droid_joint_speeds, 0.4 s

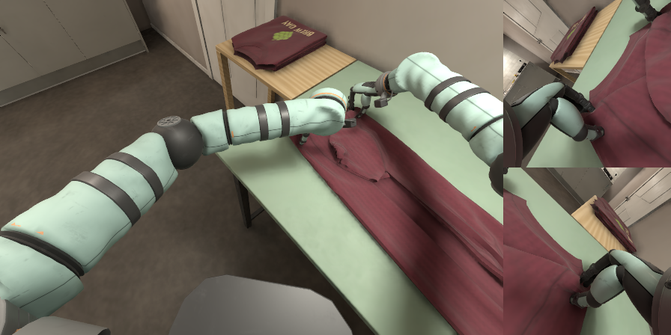R joints 80 42 -61 45 108 -57 -10, 722 -217 15, 0 0 -100, 80 60 0, 19, tips 12 10 105, 18 40 105, 3 44 106. L joints 84 12 -66 69 69 -114 131, 595 -49 14, 0 0 -100, -92 -40 0, 22, tips 12 -11 104, 18 -46 106, 4 -44 106. Torso joints 175. Base. Camera 181 12 476, 52 11 -85, 15 -99 -3

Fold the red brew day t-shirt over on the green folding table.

[0.00, 0.00, 0.00, 0.00, 0.00, 0.00, 0.00, 1.00, 0.002, 0.058, -0.014, -0.006, -0.030, -0.016, 0.002, -0.014, -0.009, 0.00, 0.00, 0.00, 0.00, 0.00, 0.00, 0.00, 0.86, 0.001, -0.011, -0.001, -0.001, 0.015, -0.004, 0.000, 0.006, -0.001, 0.000, 0.000, 0.000, 0.000]
